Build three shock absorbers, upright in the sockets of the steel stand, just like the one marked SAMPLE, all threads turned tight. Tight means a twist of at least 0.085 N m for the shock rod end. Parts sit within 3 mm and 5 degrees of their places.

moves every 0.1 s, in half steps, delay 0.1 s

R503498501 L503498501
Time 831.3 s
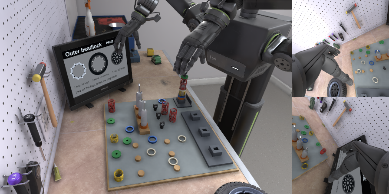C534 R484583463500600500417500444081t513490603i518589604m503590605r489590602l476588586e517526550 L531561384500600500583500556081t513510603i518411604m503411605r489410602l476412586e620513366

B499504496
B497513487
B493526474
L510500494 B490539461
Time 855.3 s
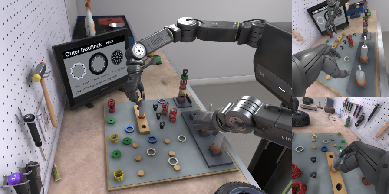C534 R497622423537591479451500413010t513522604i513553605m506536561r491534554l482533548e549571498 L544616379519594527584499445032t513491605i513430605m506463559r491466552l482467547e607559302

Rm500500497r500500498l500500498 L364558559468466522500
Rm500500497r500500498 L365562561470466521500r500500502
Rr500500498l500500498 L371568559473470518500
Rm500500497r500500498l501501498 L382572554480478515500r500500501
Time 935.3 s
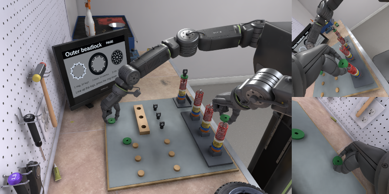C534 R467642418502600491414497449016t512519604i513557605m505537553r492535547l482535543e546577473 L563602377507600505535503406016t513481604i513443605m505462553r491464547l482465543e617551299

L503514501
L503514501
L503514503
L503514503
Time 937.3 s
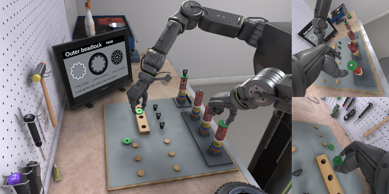C534 R501622412504600492431497428016t512519604i513557605m505537553r492535547l482535543e550551493 L556598375509599510571500429027t513488604i512434605m505463557r491466550l482467545e619546300

R635436477499460498500 L442458485507408495500m500500505
R637436475499460498500 L449470486506438498500l500500501
R637438475499460498500e520462522 L466484490503468501500r500500502l501500501
R638438474499462498500 Lm500500501
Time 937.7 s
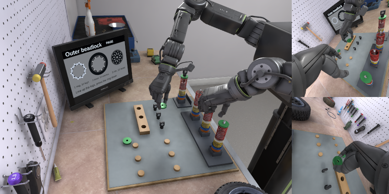C534 R522612408505600493448497415016t512519604i513557605m505537553r492535547l482535543e553543498 L547593373506598516594500465028t513489604i512433605m505463562r491466554l482467547e617541302

R639440476502466499500 Ll500500501
R639440476502470499500 L501498502500498500500l500500501
R635446476502478499500e517454493 Ll500500501
R627454479499484498500e516454487 Ll500500501
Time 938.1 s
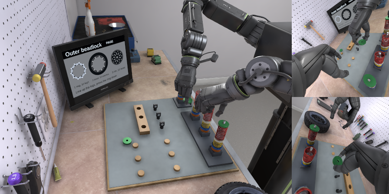C534 R544602404506600495463497407016t512519604i513557605m505537553r492535547l482535543e557536499 L546593373506598517594500467028t513489604i512433605m505464562r491466555l482467548e617541302

R603472482t503514497i501487497r500501499e511462480 Ll500500501
R576488486e506476483 L503500501
R545500493 Ll501500501
R523506497
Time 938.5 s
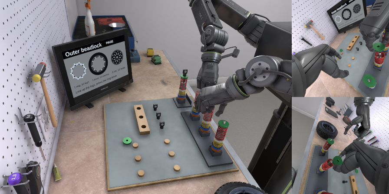C534 R558599401507600494467497406016t514519604i512557605m505537553r492536547l482535543e558531496 L546593373506598517594500467028t513489604i512433605m505464562r491466555l482467549e617540302

R509506501
hold
Rt500514497
hold
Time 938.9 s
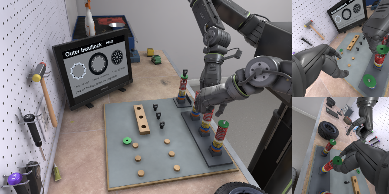C534 R559600401507600494467497406016t514519604i512557605m505537553r492536547l482535543e558531496 L546593373506598517594500467028t513489604i512433605m505464562r491466555l482467550e617541302

R503500501
hold
hold
hold
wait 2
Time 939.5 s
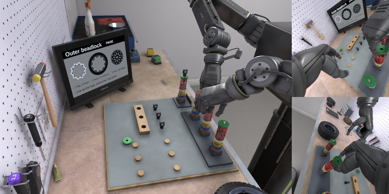C534 R559600401507600494467497406016t513519604i512557605m505537553r492536547l482535543e558531496 L546593373506598517594500467028t513489604i512433605m505464562r491466555l482467550e617541302

R501500502
hold
Rt500513497
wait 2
R503500501
R502502499
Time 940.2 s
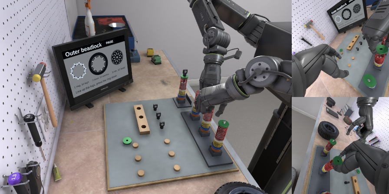C534 R559600401507600494467497406016t512519604i512557605m505537553r492536547l482535543e558531496 L546593373506598517594500467028t513489604i512433605m505464562r491466555l482467550e617541302

R503502497
hold
R502502499
R503506501
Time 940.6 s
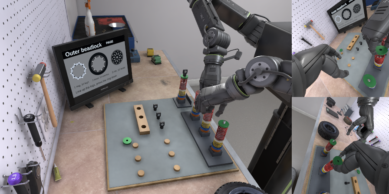C534 R559601400507600494467497406016t512519604i512557605m505537553r492536547l482535543e557531495 L546593373506598517594500467028t513489604i512433605m505464562r491466555l482467550e617541302

R503510501
R503514501
R503514501
R503514501
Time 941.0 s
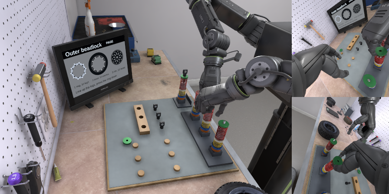C534 R559603400508600494467497406016t512519604i512557605m505537553r492536547l482535543e557533495 L546593373506598517594500467028t513489604i512433605m505464562r491466555l482467550e617541302

R503514501
R503514501
R503514503
R503514503
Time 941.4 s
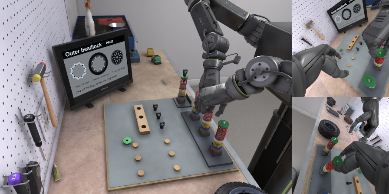C534 R559606400508600494467497406016t512519604i512557605m505537553r492536547l482535543e556534494 L546593373506598517594500467028t513489604i512433605m505464562r491466555l482467550e617541302

R501512502
R501506502t500513497i503486496
hold
hold
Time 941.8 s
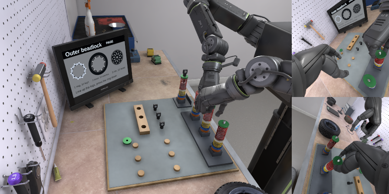C534 R559607400508600494467497406016t512519604i513557605m505537553r492536547l482535543e555535494 L546593373506598517594500467028t513489604i512433605m505464562r491466555l482467550e617541302

Rt501510498i501490497 Lt500503500i500497500
R503500501500498500500t501503499i500497499
Rt501500500i499501500 Lt500502500
R501498502t501499500i500501500
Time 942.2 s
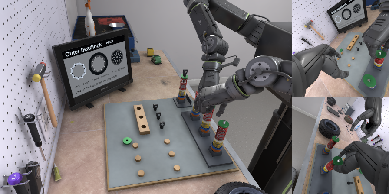C534 R559607400508600495467497405018t511518604i513558605m505537553r492536547l482535543e555535494 L546593373506598517594500467032t513491604i512430605m505464562r491466555l482467550e617541302

R490484508t501498500i500502500
R476470514t500498500i500502500 L497500503
R444458527499500498500t500495500i500506500m500500501r500499501l500500501 L476512510498494501500
R414452537t500494500i499508500m500499505r500498503l501498502 L447528519498488501500e444482531
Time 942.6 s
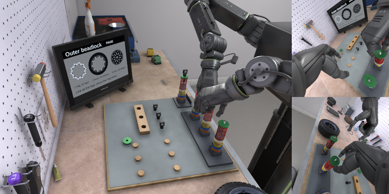C534 R555603402508600495468498405022t512515604i513561605m505537553r492536547l482535543e557534497 L545593373506598517595500467032t513491604i512430605m505464562r491466555l482467550e616540303

R386450548500500494500i500506500m500499506r500499505l500498504 L414552528496476502500e411480551
R371450554500500494500t501498500m500499506l500499503 L391570534494466502500e387488567
R364452559499500492500i500501500m500500505r500500502l500500502 L378584539495454504500e373502582
R364452557500500494500r500500503l500500501 L374588540493448505500
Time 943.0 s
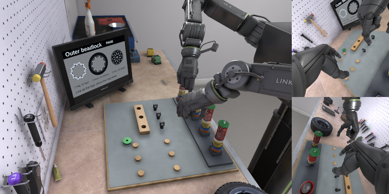C534 R532594411512599494467499406028t513511604i513567605m505536561r492534552l482533547e557539505 L527605378503599515599499487032t513491604i512430605m505464562r491466555l482467550e600538312

R365454557500500494500l500500501 L376590540493444505500
R367454556500500494500l500500501 L376590540493442505500
R371458554r500500502l500500501e481524473 L376590540493444505500e387562621
R378464551500500496500l500500501e478518461 L376592540493448505500e399572629
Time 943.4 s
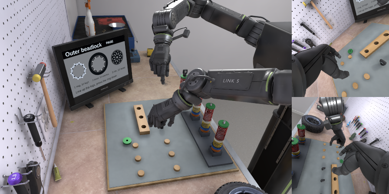C534 R513588419516599494467500406028t513511604i513568605m505536562r492534554l482533548e555546505 L508618383498599511599500514032t513491604i512430605m505464562r491466555l482467550e580545329

R403476542l501500501e480512461 L379592538493458505500e416586629
R430488530l501500502 L387588535495468504500e433612611
R463496515 L414578526e456612583
R485498506 L444564516499490503500e472598554
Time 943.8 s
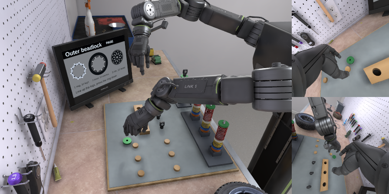C534 R498585425518598494467500405028t513511604i513568605m505536562r492534555l482533550e553547500 L488634390496600508594501534032t513491604i512430605m505464562r491466555l482467550e568560348

L474542506e489566531
Le493536516
L499506498
hold
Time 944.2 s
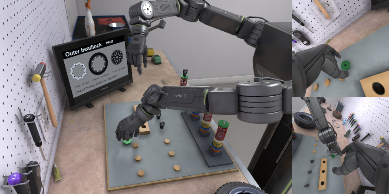C534 R498585425517598494467500406028t513511604i513568605m505536562r492534555l482533550e552548499 L486638390495600507594502535032t513491604i512430605m505464562r491466555l482467550e566567351

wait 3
R503498497 L503498497
hold
R503498497 L503498497
R503498497 L503500497
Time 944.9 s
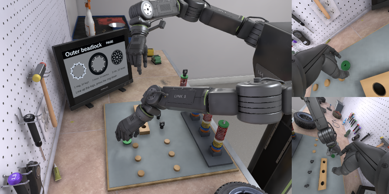C534 R498585425517598494467500406028t513511604i513568605m505536562r492534555l482533550e552548499 L485638390495600507594503535032t513491604i512430605m505464562r491466555l482467550e566567351

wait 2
L504498498
L504500498t500496500i500503500
L504508498t500494500i500505500
L504516500i500505500
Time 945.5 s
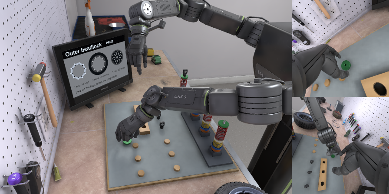C534 R498585425517598494467500406028t513511604i513568605m505536562r492534555l482533550e552548499 L485638390495600507594503535028t513488604i512432605m505464562r491466555l482467550e566568351

L504520500t500496500i500505500
L503518501t500496500i500505500
L502512499t500496500i500505500
Lt500496500i500505500
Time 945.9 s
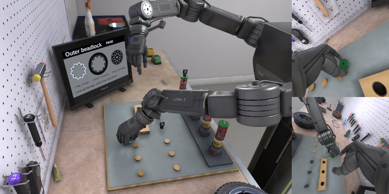C534 R498585425517598494467500406028t513511604i513568605m505536562r492534555l482533550e552548499 L485642390495600507594503535020t513483604i513438605m505464562r491466555l482467550e566570351

Lt500496500i500505500
Lt500496500i500505500
Lt500499500i500502500
Lt500495499i501506499m500500499r500500499
Lt501489498i502511497m500500497r500500497l500500498
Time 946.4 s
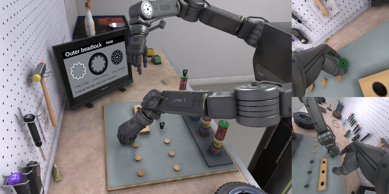C534 R498585425517598494467500406028t513511604i513568605m505536562r492534555l482533550e552548499 L486642390495600507594503535017t513481605i513441606m505464562r491466555l482467550e566570351

Lt501487497i502514496
Lt501487497m500500497
Lt501485496i501514496m500500497r500500498l501500498
L512486504r500500498
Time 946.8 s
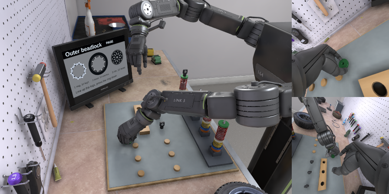C534 R498585425517598494467500406028t513511604i513568605m505536562r492534555l482533550e552548499 L485642390495600507594503535015t513480604i513443605m505463558r492466552l482467547e566570351

L523464510500502500500m500500497r500500498l501500498
L548440522500506500500e508452473
L577422536500510500500t501486497m500500497r500500498l500500498e515434462
L604414549500516500500e519424458
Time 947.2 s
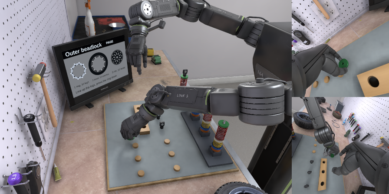C534 R498585425517598494467500406028t513511604i513568605m505536562r492534555l482533550e552547499 L491635393494600507594503533015t513480604i512443605m505463555r492467550l483467545e567563348

L622412556500518500500e523424461
L627412558500522500500m500499499r500499498l500499499e523430467
L631416561499524498500e524434473
L631418561501526497500e523438482
